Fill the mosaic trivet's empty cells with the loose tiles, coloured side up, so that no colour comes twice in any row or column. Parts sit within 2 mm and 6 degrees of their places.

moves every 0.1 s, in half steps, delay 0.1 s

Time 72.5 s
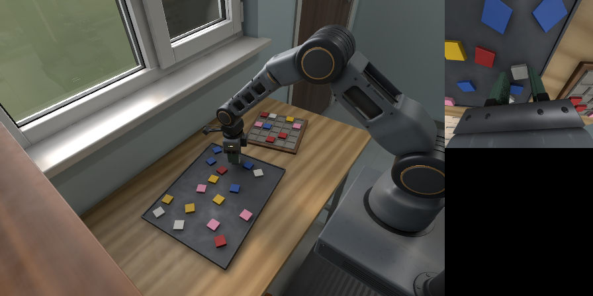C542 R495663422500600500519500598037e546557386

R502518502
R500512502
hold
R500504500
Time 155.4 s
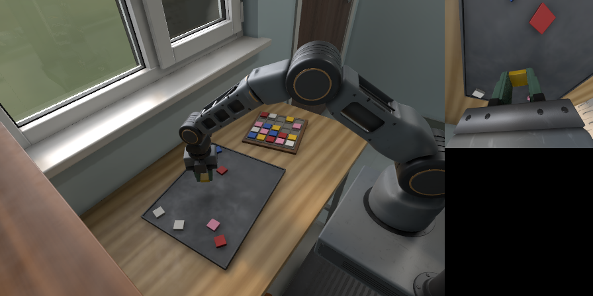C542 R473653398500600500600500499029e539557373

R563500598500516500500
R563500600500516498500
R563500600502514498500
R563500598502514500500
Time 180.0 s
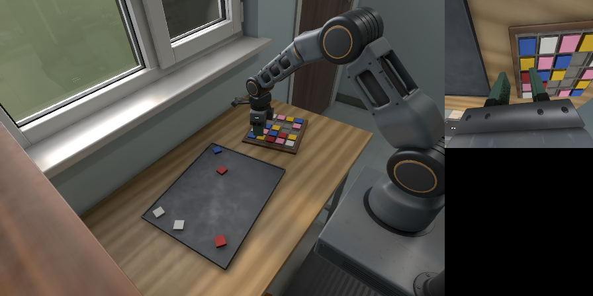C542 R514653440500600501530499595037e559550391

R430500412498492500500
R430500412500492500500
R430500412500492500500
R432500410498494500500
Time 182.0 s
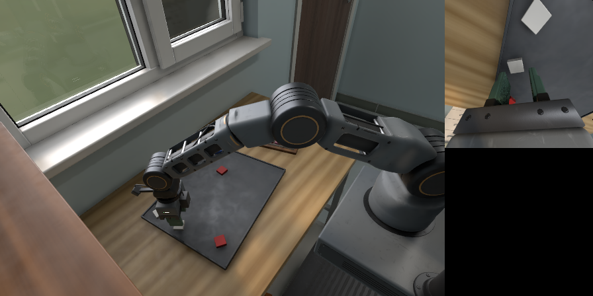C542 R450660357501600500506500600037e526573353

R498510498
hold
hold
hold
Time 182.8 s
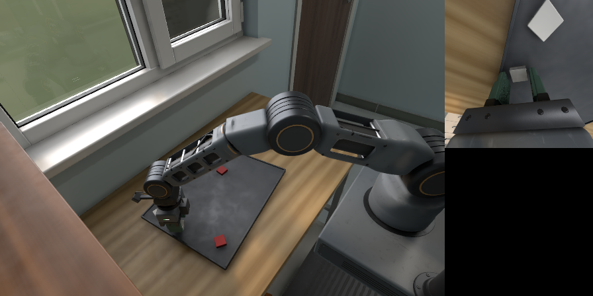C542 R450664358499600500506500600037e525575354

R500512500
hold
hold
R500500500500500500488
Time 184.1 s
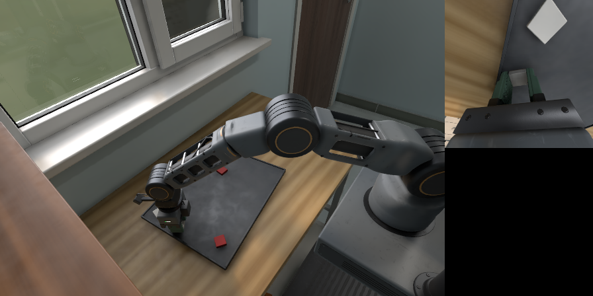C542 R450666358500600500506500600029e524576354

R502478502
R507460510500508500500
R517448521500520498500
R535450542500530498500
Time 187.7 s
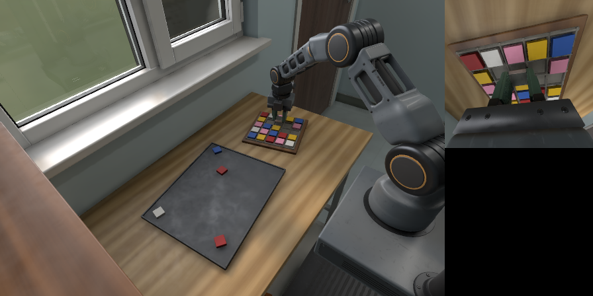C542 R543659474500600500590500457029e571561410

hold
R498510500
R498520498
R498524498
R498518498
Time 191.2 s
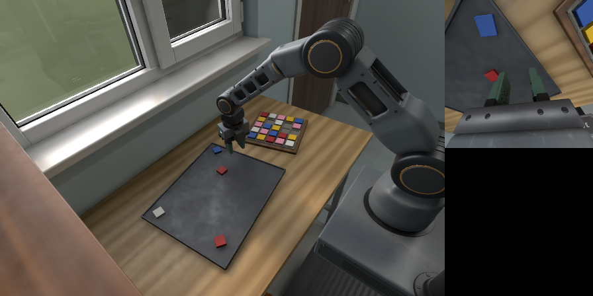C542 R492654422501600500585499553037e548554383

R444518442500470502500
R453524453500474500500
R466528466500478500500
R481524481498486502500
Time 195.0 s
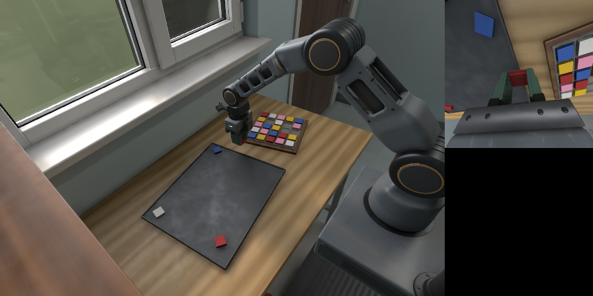C542 R504653440500600500559500581029e555555393

R566502584500488500500
R568502584500488500500
R568502584502488500500
R566504584502488500500
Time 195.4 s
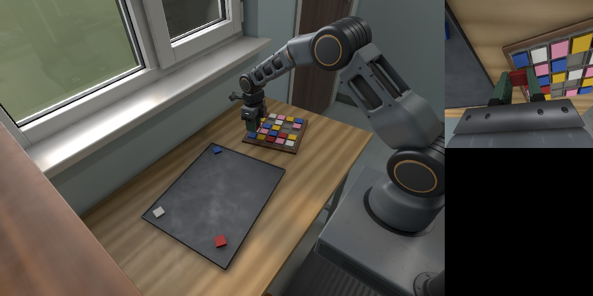C542 R518653457500600499552501586029e561558401

R559508576500490500500
R552512567500490500500
R542514553502492500500
R533516540502494500500
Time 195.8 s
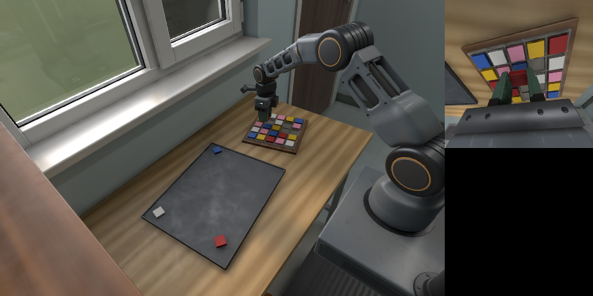C542 R530655473500600499545501589029e566564409

R520518525500496500500
R511518515
R504510506
hold
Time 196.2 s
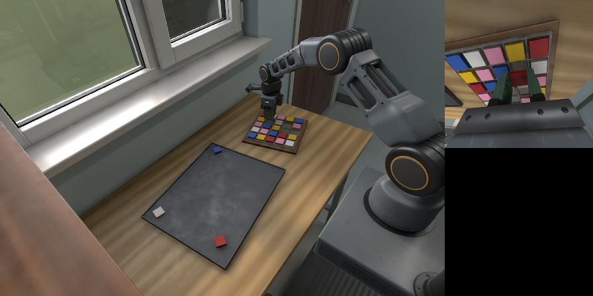C542 R534659478500600499543501590029e567567412

hold
hold
R500510500
R500520498502500498500
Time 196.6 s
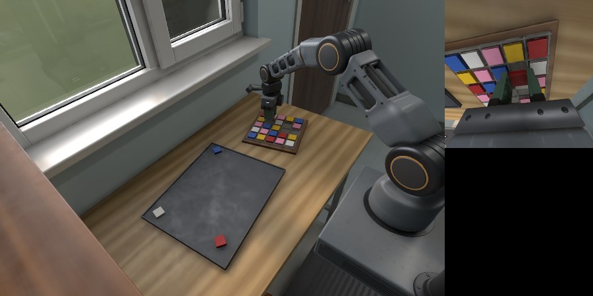C542 R534660477500600500543500590029e567567412

R500522500
R500516500
R500508500
R500506500
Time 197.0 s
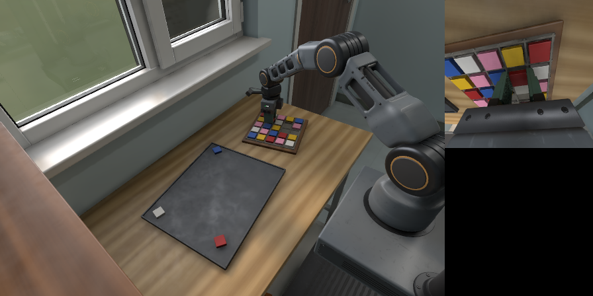C542 R534663477501600500543499590029e566569412

hold
R500502500500500500510
R500500500500500500508
hold
hold
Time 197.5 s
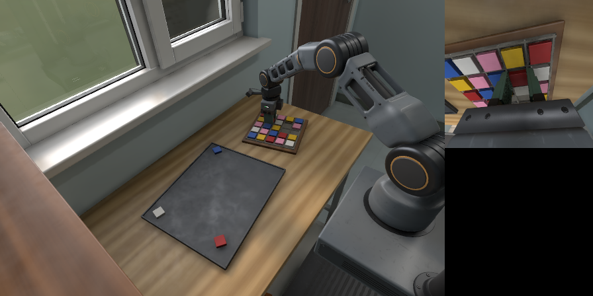C542 R534663477501600500543499590031e566569413

hold
hold
hold
hold
R500490498
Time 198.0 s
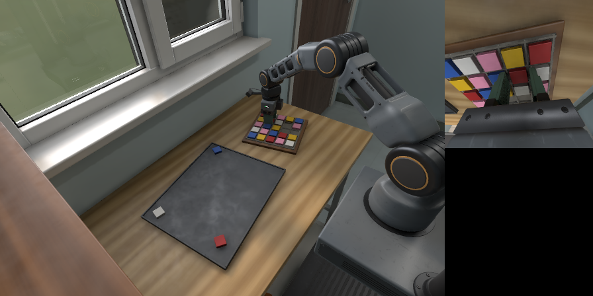C542 R534663477501600500543499590037e566569413

R500478496
R493464486500504500500
R488456471500508500500
R476460443500512500500
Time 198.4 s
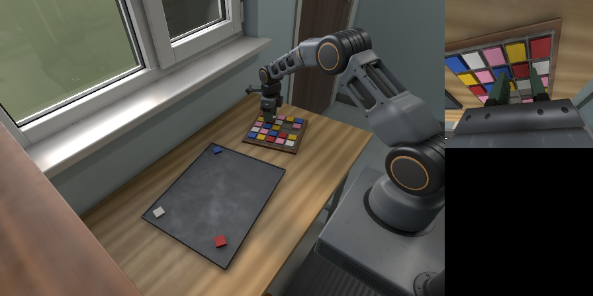C542 R533657474501600500545499589037e567564409

R469472420500516500500
R462486404498518500500
R459494398498518500500
R459498396500518500500
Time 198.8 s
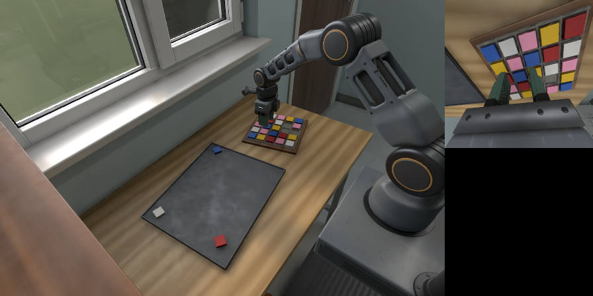C542 R524653453500600500557500582037e564554399

R459498396500518500500
R459498394498518500500
R459500396498516500500
R459500398500516500500
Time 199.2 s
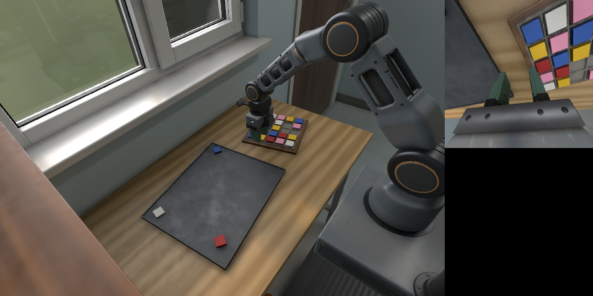C542 R516653431500600500567500574037e561547388

R459500396500518500500
R459500396498518500500
R459500398498518500500
R459500398498518500500
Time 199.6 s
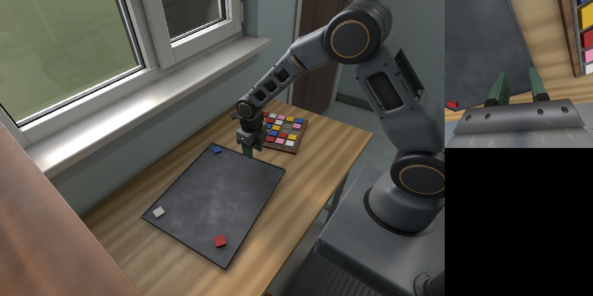C542 R508653412500600500575500566037e557543378

R459498398500518500500
R457500397500518500500
R457500397500518500500
R459500396498518500500
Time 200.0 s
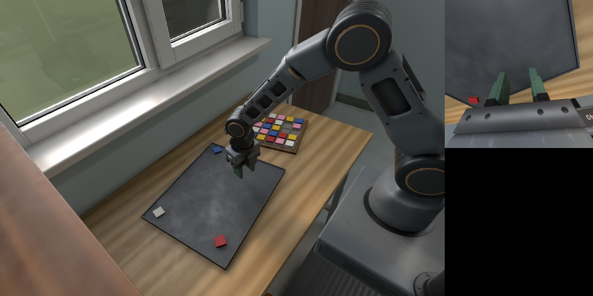C542 R498653388501600501584499554037e554542368

R459498398498518502500
R457500399498518502500
R457502399500518500500
R459504398500518500500
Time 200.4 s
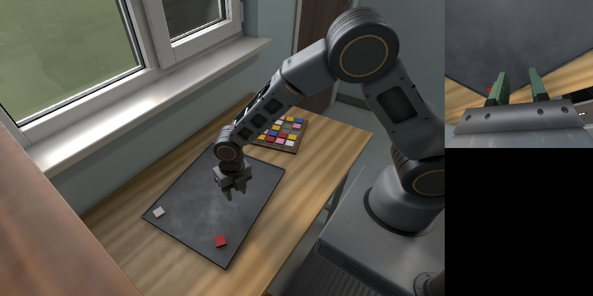C542 R491653369500600500590500544037e550543358

R459508400498516500500
R464512410498516500500
R469520422500514500500
R476524441500512500500
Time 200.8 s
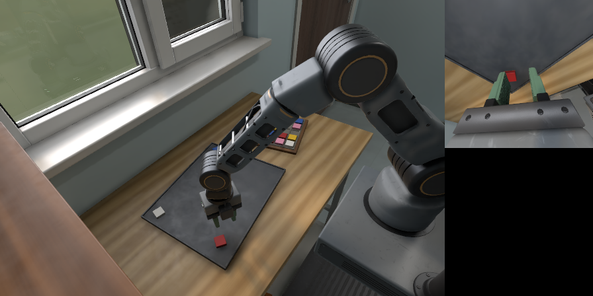C542 R483655350500600500594500534037e544547350

R483528459498508500500
R488526477498506502500
R495520488
R498510498
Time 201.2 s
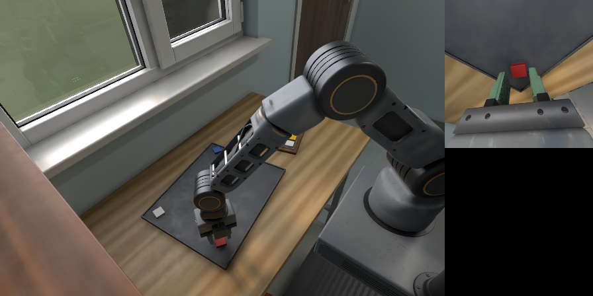C542 R481661344500600500596500529037e540551347

R500504500500500500500
hold
hold
R502510502
R504520502500502500500
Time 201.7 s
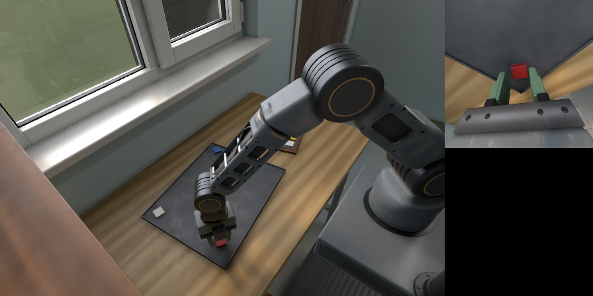C542 R481662344500600500596500529037e540551347

R504524500
R500518500
R500512500
R500506500
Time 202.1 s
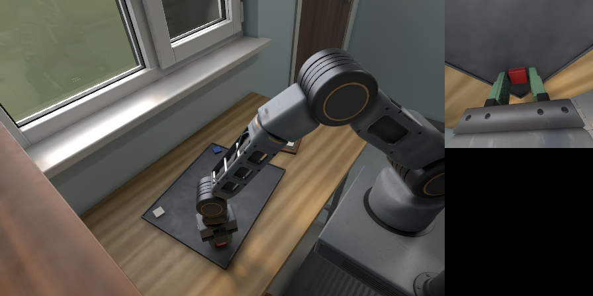C542 R481666344500600500596500528037e538553347

R500502500
R500500500500500500488
hold
hold
hold
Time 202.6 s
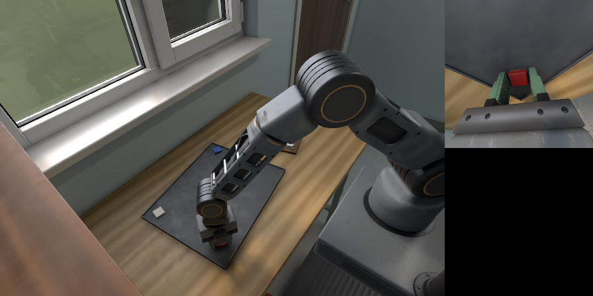C542 R481666344500600500596500528037e538554347

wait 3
R500500500500500500495
hold
hold
R500490500
R500476502
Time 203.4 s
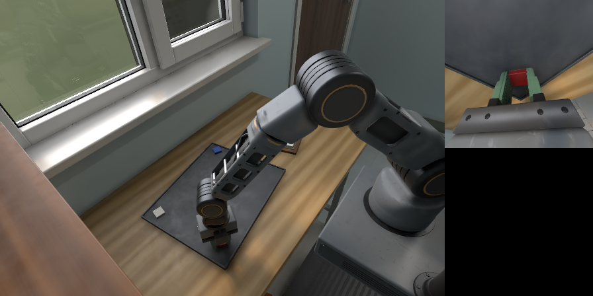C542 R481666344500600500596500528029e538553347

R507458510500504500500
R513448521500508500500
R531450546500512500500
R547460569500514500500
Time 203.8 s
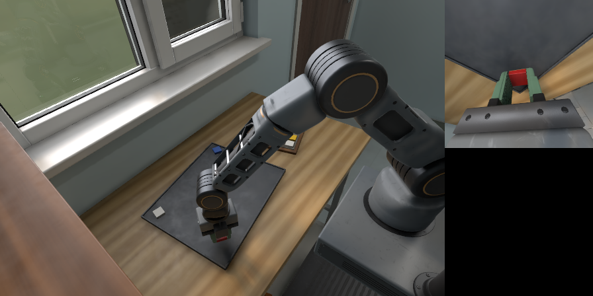C542 R483657347500600500597500525029e545547349

R558476586500516498500
R560490592500516498500
R562498594500518498500
R564500596500518500500
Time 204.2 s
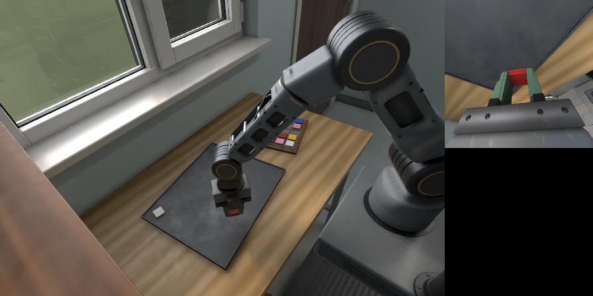C542 R497653367500600499599500511029e553541358

R564500596502516500500
R564502596502516500500
R562500596502516500500
R562500594500518500500
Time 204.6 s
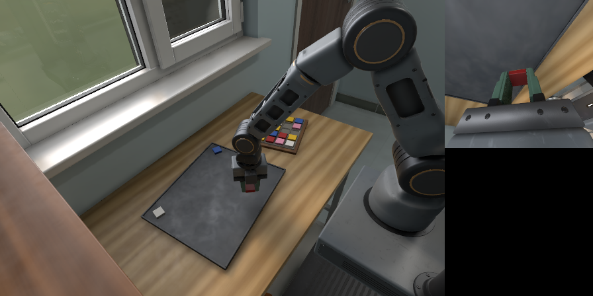C542 R510653387500600499600500500029e560538366

R562500596500518500500
R562502596502516498500
R562502596502516498500
R562502596502516498500
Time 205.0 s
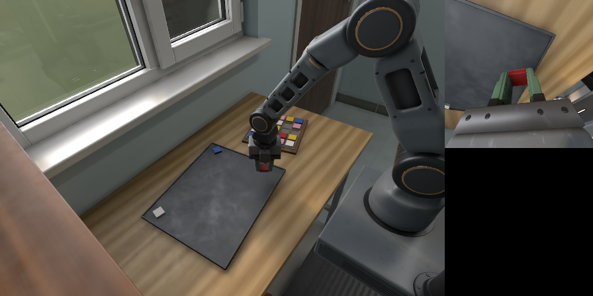C542 R523653407500600499599500487029e565537375

R564500596500518500500
R562500596500518500500
R562500596502516500500
R562502596502516498500
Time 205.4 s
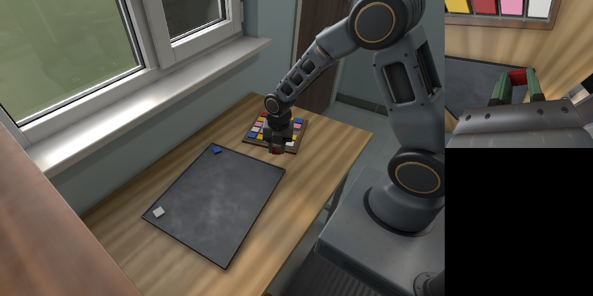C542 R536653427499600499597500475029e571539384

R562504596502516498500
R560506594500516500500
R556510587500516500500
R549512577500514500500
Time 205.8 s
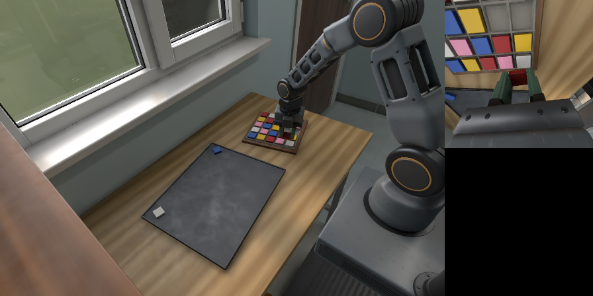C542 R548654444500600499594500465029e576543394

R540516562502510500500
R529518548502508500500
R518518529502506498500
R509518515
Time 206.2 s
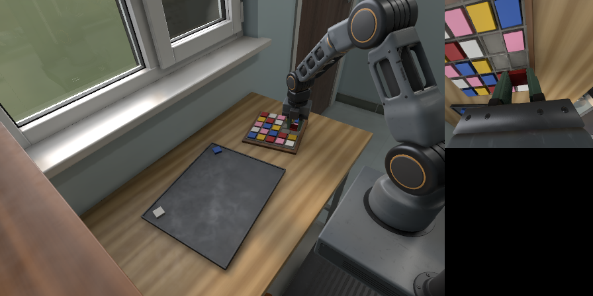C542 R556658456500600500591500458029e578548400

R502512504500502500500
R500502502
hold
hold
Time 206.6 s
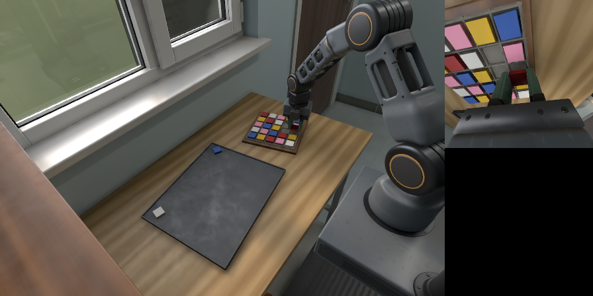C542 R556659457500600500590500457029e578549401

R500512500
R500522502502500500500
R500526502
R500518500
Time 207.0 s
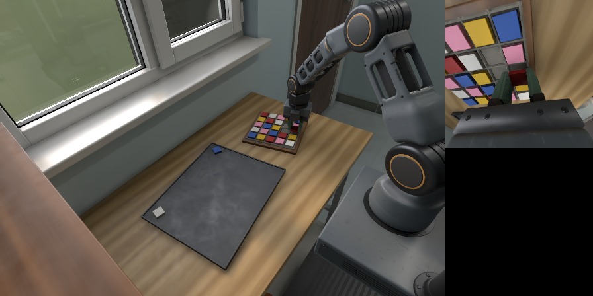C542 R556663457500600500590500457029e577551403

R500512500
R500508500
hold
R500500500500500500510
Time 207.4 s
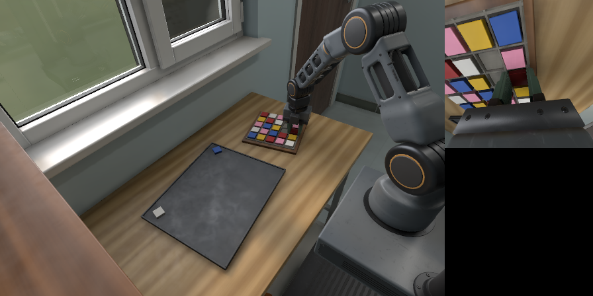C542 R556664457500600501590500457029e577552404

R500498500500500500508
hold
R500500500
hold
hold
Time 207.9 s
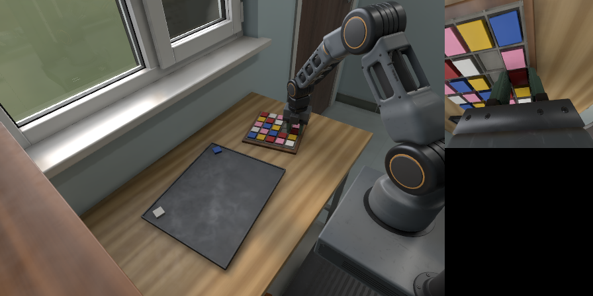C542 R556664457500600501590500457037e577552404

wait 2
R500490500
R498476498500498500500
R487460491500494500500
R473452480500488502500
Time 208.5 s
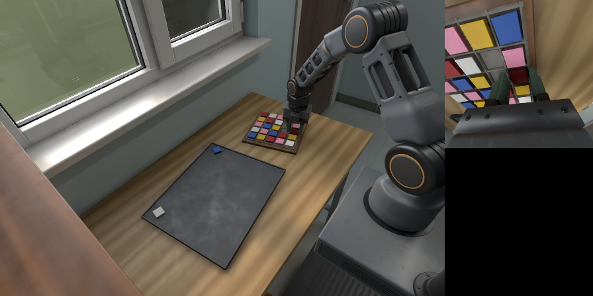C542 R556661457500600500591500458037e577549401

R447456463502484502500
R426468447502480502500
R410484438502476502500
R405494434502476502500
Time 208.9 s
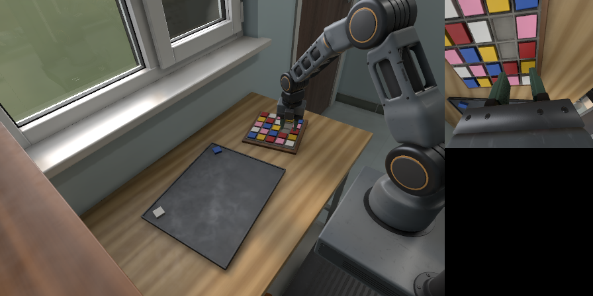C542 R544653448499600502595502470037e572544393

R405500434502476502500
R405500432502476502500
R405500432504476502500
R403500434504478502500
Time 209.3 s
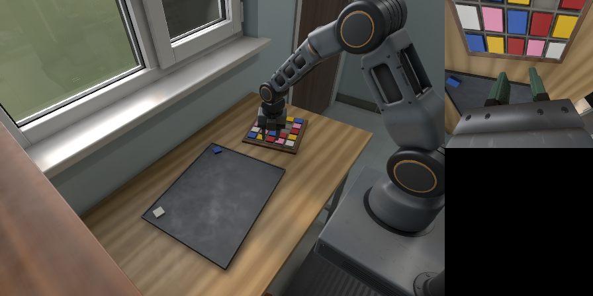C542 R521653432497600504599503489037e564544386

R403500434502478502500
R405500432502476502500
R405500432502476502500
R403500434502476502500
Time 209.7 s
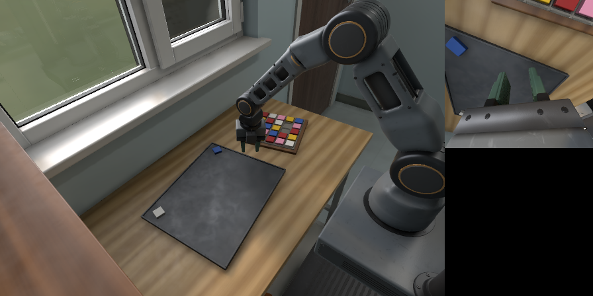C542 R501653418496600506600504506037e555546379

R403500434504476502500
R403500434504476502500
R405500432504476500500
R405500432502476500500
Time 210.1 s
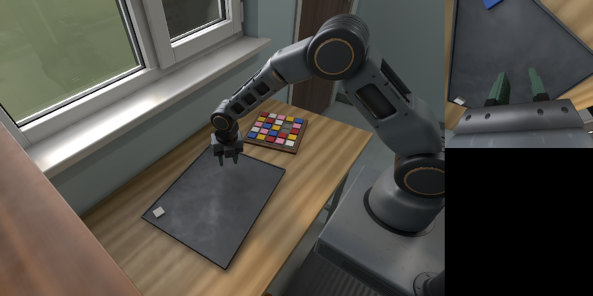C542 R481653404494600508597504523037e545551373

R405500434502476502500
R403500434504478502500
R403500434504478502500
R403502432504476500500
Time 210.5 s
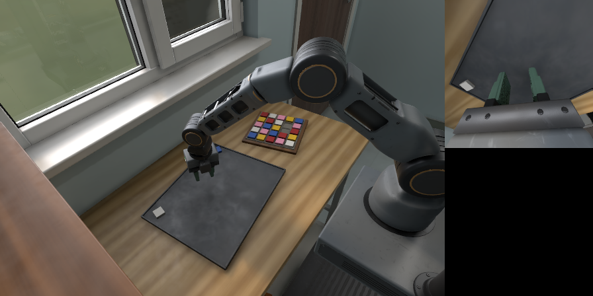C542 R461653390493599510592503539037e535560366

R405504434504476500500
R405508434504476502500
R414512440504478502500
R424516449504482500500
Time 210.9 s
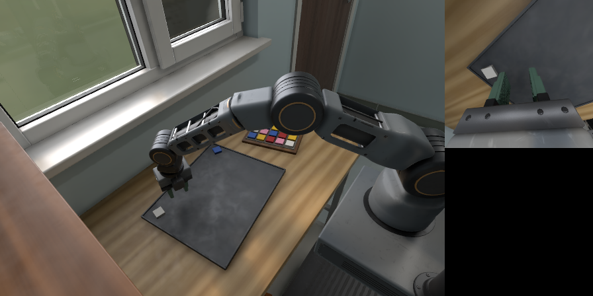C542 R444654377491599511585502553037e525576360

R439522460502484500500
R454528471502488502500
R473526484502492502500
R488520493
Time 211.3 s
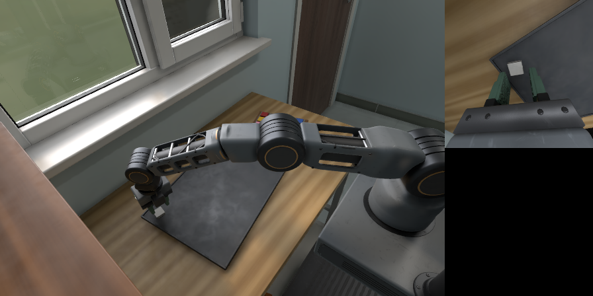C542 R432659369491599512579500561037e520595356

R496510498500498502500
hold
hold
hold
